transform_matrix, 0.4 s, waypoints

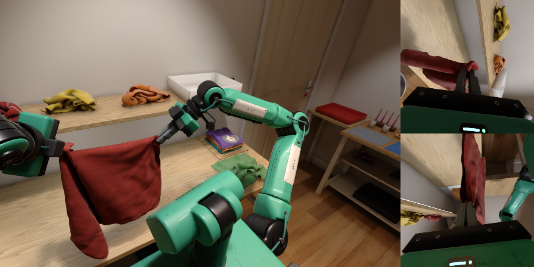R 386 -44 415, 20 72 -66, -98 15 -14, 3. L 380 217 471, 75 -28 -60, 45 -45 77, 7. Base. Camera -118 170 757, 70 -51 -51, -56 -83 7
right matrix: 0.001 -0.980 0.199 0.386 -0.676 0.146 0.722 -0.044 -0.737 -0.135 -0.663 0.415; gripper: 0.003
left matrix: 0.488 0.453 0.746 0.380 0.848 -0.448 -0.283 0.217 0.206 0.770 -0.603 0.471; gripper: 0.007
base: 0.000 0.000 0.000

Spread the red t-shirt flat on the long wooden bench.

right matrix: 0.001 -0.980 0.198 0.386 -0.676 0.146 0.722 -0.044 -0.737 -0.135 -0.662 0.414; gripper: 0.005
left matrix: 0.488 0.453 0.746 0.380 0.848 -0.449 -0.283 0.217 0.206 0.770 -0.603 0.471; gripper: 0.006
